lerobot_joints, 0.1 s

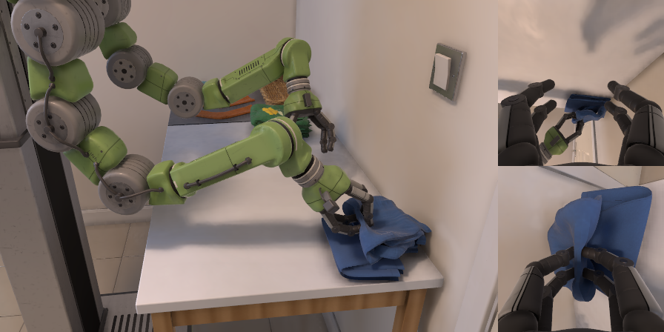R joints 14 -10 36 90 163 87 -36, 612 -299 854, 70 -4 -72, -72 4 -70, 2, tips 19 -11 145, 18 8 143, -18 7 143, -18 -12 145. L joints -11 16 32 71 162 132 -16, 576 -25 889, 9 -52 -85, 99 16 0, 79, tips 19 48 147, 18 -48 147, -18 -48 147, -18 48 147. Torso joints 645. Base. Camera 308 -971 1336, 11 89 -45, 99 -12 -1
{"right_j1.pos": 14.5, "right_j2.pos": -9.7, "right_j3.pos": 35.9, "right_j4.pos": 90.5, "right_j5.pos": 162.9, "right_j6.pos": 86.9, "right_j7.pos": -36.1, "right_grip.pos": 2, "right_thumb_x.pos": 18.8, "right_thumb_y.pos": -10.9, "right_thumb_z.pos": 144.7, "right_index_x.pos": 18.4, "right_index_y.pos": 7.5, "right_index_z.pos": 142.9, "right_middle_x.pos": -18.4, "right_middle_y.pos": 7.0, "right_middle_z.pos": 142.5, "right_ring_x.pos": -18.4, "right_ring_y.pos": -11.9, "right_ring_z.pos": 144.9, "left_j1.pos": -10.9, "left_j2.pos": 16.2, "left_j3.pos": 32.2, "left_j4.pos": 70.9, "left_j5.pos": 162.5, "left_j6.pos": 132.1, "left_j7.pos": -16.4, "left_grip.pos": 63, "left_thumb_x.pos": 18.6, "left_thumb_y.pos": 47.7, "left_thumb_z.pos": 146.7, "left_index_x.pos": 18.4, "left_index_y.pos": -47.8, "left_index_z.pos": 146.7, "left_middle_x.pos": -18.4, "left_middle_y.pos": -48.1, "left_middle_z.pos": 147.2, "left_ring_x.pos": -18.4, "left_ring_y.pos": 47.7, "left_ring_z.pos": 146.9, "t1.pos": 645.3, "forward.pos": 0.0, "left.pos": 0.0, "turn_left.pos": 0.0}

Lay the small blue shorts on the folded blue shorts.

{"right_j1.pos": 14.6, "right_j2.pos": -10.9, "right_j3.pos": 36.0, "right_j4.pos": 91.2, "right_j5.pos": 162.6, "right_j6.pos": 87.5, "right_j7.pos": -36.5, "right_grip.pos": 0, "right_thumb_x.pos": 18.2, "right_thumb_y.pos": 14.0, "right_thumb_z.pos": 130.5, "right_index_x.pos": 18.4, "right_index_y.pos": -23.6, "right_index_z.pos": 122.5, "right_middle_x.pos": -18.4, "right_middle_y.pos": -23.7, "right_middle_z.pos": 122.5, "right_ring_x.pos": -18.4, "right_ring_y.pos": 23.4, "right_ring_z.pos": 122.0, "left_j1.pos": -10.9, "left_j2.pos": 16.2, "left_j3.pos": 32.2, "left_j4.pos": 70.9, "left_j5.pos": 162.5, "left_j6.pos": 132.0, "left_j7.pos": -16.4, "left_grip.pos": 63, "left_thumb_x.pos": 18.6, "left_thumb_y.pos": 47.2, "left_thumb_z.pos": 146.6, "left_index_x.pos": 18.4, "left_index_y.pos": -48.1, "left_index_z.pos": 146.7, "left_middle_x.pos": -18.4, "left_middle_y.pos": -48.5, "left_middle_z.pos": 147.1, "left_ring_x.pos": -18.4, "left_ring_y.pos": 48.1, "left_ring_z.pos": 146.9, "t1.pos": 645.3, "forward.pos": 0.0, "left.pos": 0.0, "turn_left.pos": 0.0}
